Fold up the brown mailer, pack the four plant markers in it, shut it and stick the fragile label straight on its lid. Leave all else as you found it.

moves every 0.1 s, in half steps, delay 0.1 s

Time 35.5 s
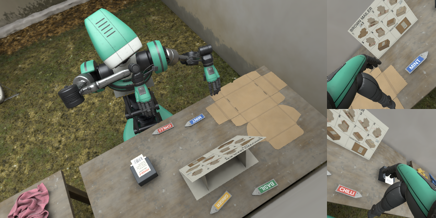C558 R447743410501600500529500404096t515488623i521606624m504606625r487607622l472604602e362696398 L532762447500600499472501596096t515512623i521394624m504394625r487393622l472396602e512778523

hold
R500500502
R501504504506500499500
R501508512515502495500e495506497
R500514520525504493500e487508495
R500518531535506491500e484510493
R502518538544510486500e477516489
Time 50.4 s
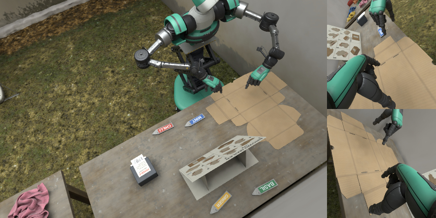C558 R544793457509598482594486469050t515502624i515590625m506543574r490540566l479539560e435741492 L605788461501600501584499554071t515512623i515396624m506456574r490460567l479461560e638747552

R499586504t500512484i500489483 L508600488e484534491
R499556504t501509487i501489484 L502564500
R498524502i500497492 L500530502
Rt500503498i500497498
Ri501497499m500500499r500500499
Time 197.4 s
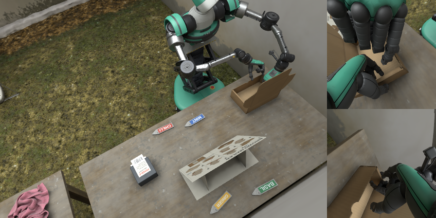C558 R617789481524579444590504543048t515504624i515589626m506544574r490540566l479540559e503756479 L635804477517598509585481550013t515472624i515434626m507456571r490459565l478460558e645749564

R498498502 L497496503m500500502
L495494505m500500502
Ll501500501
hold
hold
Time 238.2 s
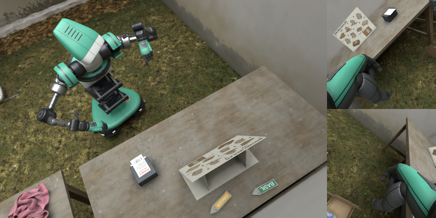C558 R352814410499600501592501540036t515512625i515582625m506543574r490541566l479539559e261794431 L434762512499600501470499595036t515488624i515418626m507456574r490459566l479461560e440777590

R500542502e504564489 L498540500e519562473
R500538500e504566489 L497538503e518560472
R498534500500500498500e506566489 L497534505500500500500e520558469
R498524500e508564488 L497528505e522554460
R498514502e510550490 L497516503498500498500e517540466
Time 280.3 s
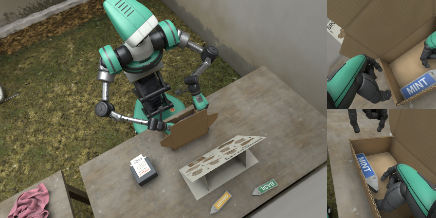C558 R480813407514591540594500466036t515512624i515582625m507543574r490540566l479539559e371771425 L515789420500600500456500590036t515488624i515418626m507456574r490459566l479461560e542765515

R510502508 L505530493
R508502507 L501524496
R508502507 L500516500
R508502509 L500510500
R512502508t501500500
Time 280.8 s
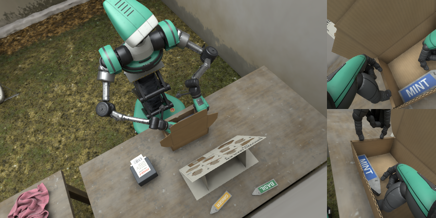C558 R482813409514591539594500466036t514511624i515582625m507543574r490540566l479539559e373771425 L516794418500600499456501590036t515488624i515418626m507456574r490459566l479461560e541767516

R514502507
R515502501
R514502491496502501500t503500500
R515500483488502503500t502501500
R513500477483500506500t500501500
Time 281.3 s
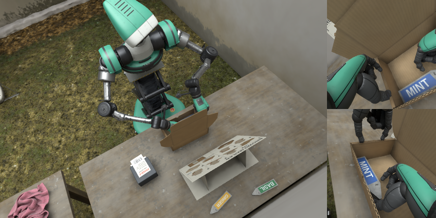C558 R486813408514592537594500465036t516511624i516581625m507543574r490540566l479539559e377771425 L516794418500600499456501590036t515488624i515419626m507456574r490459566l479461560e541767516

R515500474479498507500t499501500
R518500472477496507500 Lt500500501
R521498473475498507500t499501500i499502500
R521500475473500510500 Li500499499
R522500479473500510500
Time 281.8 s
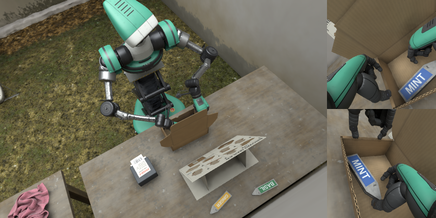C558 R489813401506598518594500467037t515511624i515582625m507543574r490540566l479539559e383768423 L516794418500600500456500590036t515488625i515418625m507456574r490459566l479461560e541767515

R521500481477500507500t499501500
R514500489484500503500e513486495 Li500500501
Rt499502500e505490497
Lt501500500
Rt500502500i500499500 Li500501500
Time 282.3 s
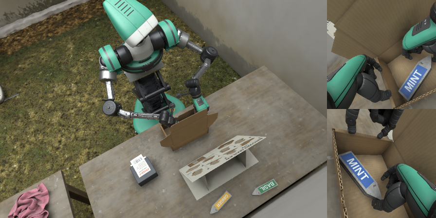C558 R492813398503600506594500467037t514511624i515583625m507543574r490540566l479539559e386765422 L516794418500600500456500590036t515488625i515418626m507456574r490459566l479461560e541766515

Lt500495499i500505499m500500499r500500499l500500499
Lt501491499i501510499m500500497r500500497l500500497
Lt501490499i501510499
R502502500t501502500 Lt501493500i501504500m500500497r500500497l501500497
Lt501495500i500498500m500500497r500500497l501500498
Lt500498500i499496501m500500497r500500497l500500498
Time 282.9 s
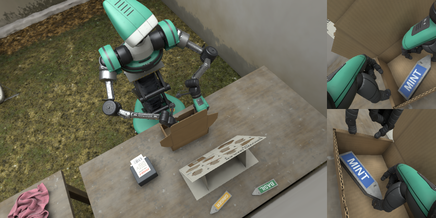C558 R492813398503600506594499467036t514512624i515581625m507543574r490540566l479539559e386765422 L516794418500600500456500590029t515486624i516427625m507456570r490459563l479460556e541767516

Lt500499500i499495501r500499498l500499498
Ri500501500 Lm499500500l500499500
R497500503497508503500i501499500 L502494502500502500500t501500500i500495500m500500502r500500501l500500501
R486498513489522506500t501509499i501491499m500500499r500500499l500500499 L505468505i500495500m500500503r500500502l500501502
R483496524487534507500t502520497i502479497m500500497r500500497l500500498 L518446527500510500500i500496500r500501502l500501502
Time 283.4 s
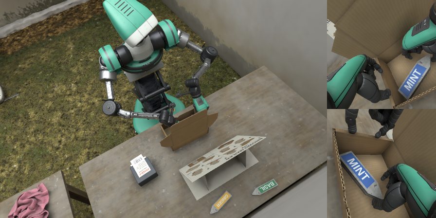C558 R491813399501600503592500461032t515515624i515580625m507543574r490540566l479539559e385765422 L516792419500600500457500590032t515486624i515421625m506456570r490459562l479460556e541766516

R487496535493542504500t502530493i503470493l501500497 L534440562500522500500t500502500i500497500m500500505r500501504l500501504e537460568
R503496540498538500500t499495501i499506501m500500502r500500502l500500501 L548448590500534500500m500500504l500501502
R523498540500528500500t499487502i498514502m500500502r500500502l500500502 L556454600500538502500t500502500l500500502
R532502536500518500500t499484502i498516502m500500502l500500502 L559458602500538502500
R531506530500512500500t500493501i500506501r500500501 L559458602502538502500
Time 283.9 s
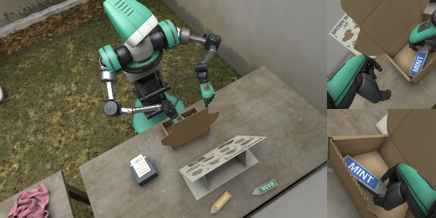C558 R493812407500600500578500437030t515516624i515578625m507543574r490540565l478539559e388768423 L528779439500600500482500598036t515488624i515418625m506456574r491460566l478461559e550754541

R521506522500508500500t500499500i501500500 L544464581502532500500
Rt501502500i501498500 L521478542
Ri500497500
Rt500501500 L502502498500500502500
Rt500504500i500496500 L502502498
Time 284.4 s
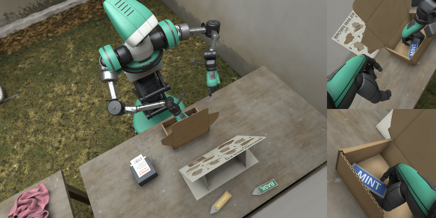C558 R496813410501600500575499434031t515515625i515579625m507543574r490540566l479539559e391769424 L534774449500600500496500600036t515488624i515418625m506456574r491460566l478461559e550745554

Rt501509499i501493499m500500498r500500498l500500498
Rt501510499i501491499m500500497r500500497l501500497
Rt501515497i501486498m500500497
Rt502523494i502481495m500500497r500500497l501501497
Rt502526493i503478494m500500497r500500497
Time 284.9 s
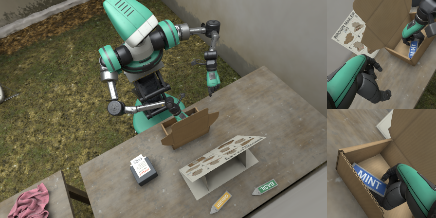C558 R496813410501600500575500434019t515522624i516570624m507543570r491540563l479539556e391769424 L534774449500600500496500600036t515488624i515418625m506456574r491460566l478461559e550745554

Rt502527492i503475492m500500497l500500498
Rt503527492m500500497r500500497l500500498
Ri503475492m500500497l500500498
Rt503527492m500500497r499500497l500501498
R498498498
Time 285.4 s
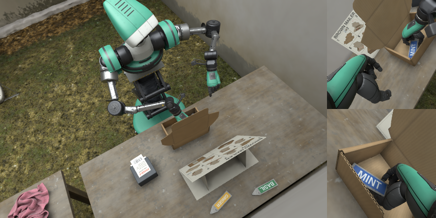C558 R496813410501600500575500434019t515523624i516570624m507543565r490540559l479540553e391769424 L534774449500600500496500600036t515488624i515418625m506456574r491460566l478461559e550745554

R497492497m500501498r500501498l500501499
R494490491500506500500
R490490484498518500500
R486492481498526500500m500501499r499501499l500501499
R483494479500530500500
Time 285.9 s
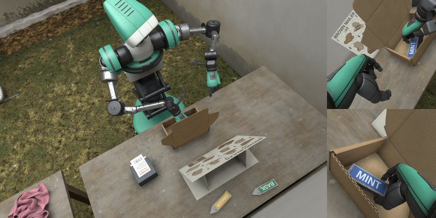C558 R494812407500600500568500427019t515523624i516570625m507544563r490541557l478541551e391769424 L534774449500600500496500600036t515488624i515418625m506456574r491460566l478461559e550745554

R483496479500530500500
R483498479500530500500r500502499e504496499
R484500481500530500500
R483500479500530500500
R486502484500524500500
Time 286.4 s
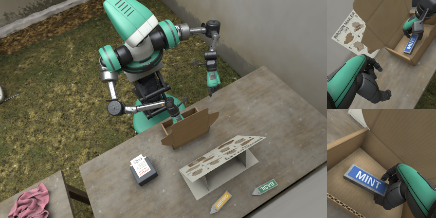C558 R489812402501600500547500412019t515523624i516570625m507545563r490543556l478542551e392769425 L534774449500600500496500600036t515488624i515418625m506456574r491460566l478461559e550745554

R490506490
R493508497500504502500
hold
hold
hold
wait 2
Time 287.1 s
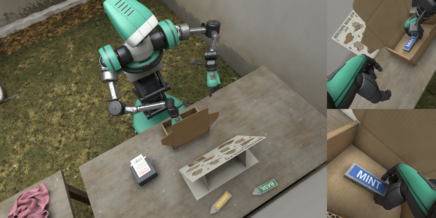C558 R488813401500600500541500409019t515524624i516570625m507545563r490543556l478542551e392770425 L534774449500600500496500600036t515488624i515418625m506456574r491460566l478461559e550745554

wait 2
Rt502514497i501487497 L549510518498482509500
R500500500t500499500i500499500 L599522534496466517500
R500498500i500501500 L628526544494456522500
R500494502t500499500i500502500 L628524542494456522500
R498482500t500499500i500502500 L627520540492454520500
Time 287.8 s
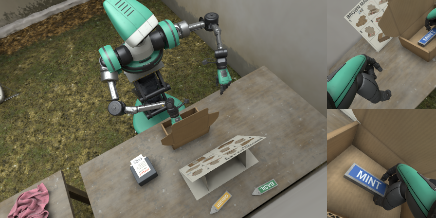C558 R488813401500600500541500409023t515521624i516572625m507545563r490543556l478542551e392770425 L556779455487599495470500595036t515488624i515418625m506456574r491460566l478461559e547735565

R498470500t500498500i500502500 L627516540492456518500
R500458500t500491500i500508500m500499504r500498504l500499503 L627508540489456517500
R500446500t500491500m500499506 L629504538489456517500
R493424497i499506500m500500506r500498507l501498506 L627504540487454515500
R479410496500496500500m500500506l500499503e486464481 L622508545485454516500
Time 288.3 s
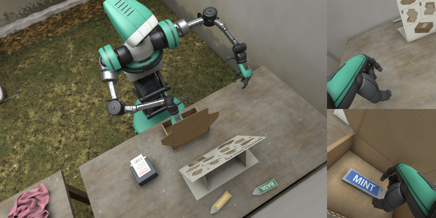C558 R487801401500600500541500409035t515512624i516581625m507544568r490541560l478540554e392766423 L588781464475595479435500576036t515488624i515418625m506456574r491460566l478461559e546732568

R441420490500488500500m500500505r500500504l500500503e442466478 L618510553481452514500
R402442484500480500500m500499504r500500502l500500502e398476481 L612512556481452514500
R379460481500474500500r500500502 L606514557480452512500
R373466480502472502500r500500502 L597516553480454512500
R373468480502472502500l501500501 L563512536487470507500
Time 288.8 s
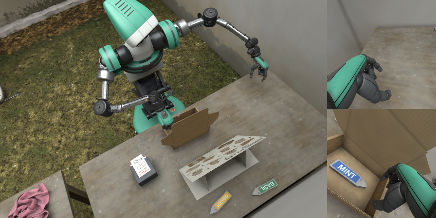C558 R464785398501600499556499417036t515511624i515581625m507543574r490541565l478540558e368760421 L618784476477585453410500543036t515488624i515418625m506456574r491460566l478461559e546733568

R375468480502472502500 L526506515
R375468480502472500500
R373468478502472500500l500499501
R373468478502474502500 L498498498500498500500
R381468480502476502500
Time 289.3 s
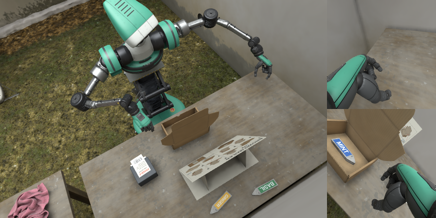C558 R433777393500600499574499433036t515511624i515581625m507543574r490541566l479539559e335749433 L621784477479584450408500538036t515488624i515418625m506456574r491460566l478461559e546733567

R424478488502484500500
R468490495
hold
hold
hold
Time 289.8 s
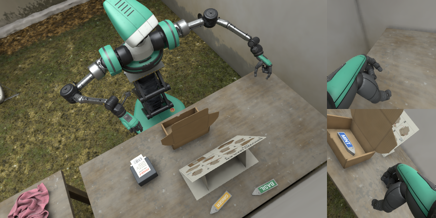C558 R423774392500600500579500438036t515511624i515581625m507543574r490541566l478539560e327743439 L621785477479584450407500538036t515488624i515418625m506456574r491460566l478461559e546733567

hold
L498498500
hold
hold
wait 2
B501502497
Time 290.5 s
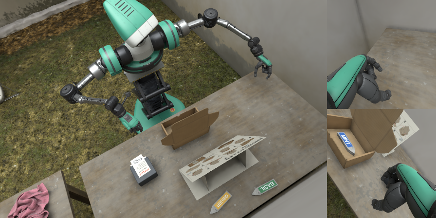C558 R423774392500600500579500438036t515511624i515581625m507543574r490541566l478539560e327743439 L621784477479584450407500538036t515488624i515418625m506456574r491460566l478461559e546733567

B503507489
B506515478
B510522465
B513530454
B516536443
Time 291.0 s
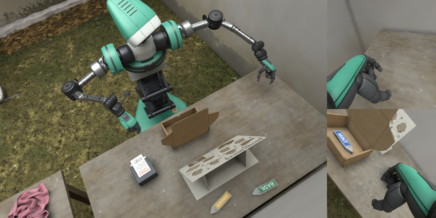C558 R419774393500600500573500431036t515511624i515581625m507543574r490541566l478539560e328743449 L624784460475584452411500546036t515488624i515418625m506456574r491460566l478461559e559733556

B519542434
B522546427
B524549422
B525551418
B525552416
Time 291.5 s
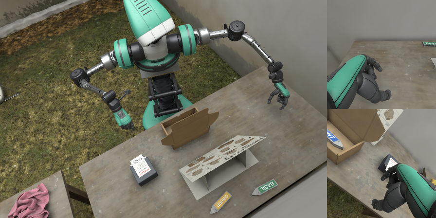C558 R411774397500600500553500415036t515511624i515581625m507543574r490541566l478539560e337743475 L626784409463584460426500567036t515488624i515418625m506456574r491460566l478461559e588733520

B525552417
B524551420
B523548424
B521544431
B518538439
